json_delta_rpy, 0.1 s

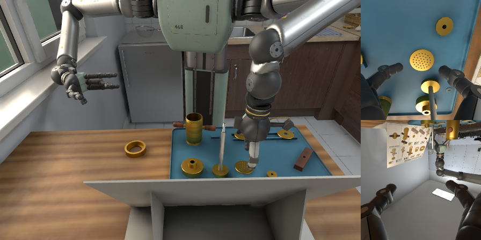R 479 -249 166, 34 94 0, -94 34 0, 86, tips 0 -53 145, 23 102 129, 0 51 146, -23 102 129. L 513 292 48, -1 -2 -100, 98 20 -1, 59, tips 0 39 137, 23 -103 129, 0 -37 139, -23 -103 129. Base. Camera 1038 292 505, -78 -31 -55, -35 94 -3

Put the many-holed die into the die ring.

{"left": {"position": {"x": 0.7, "y": -2.1, "z": -8.0}}}
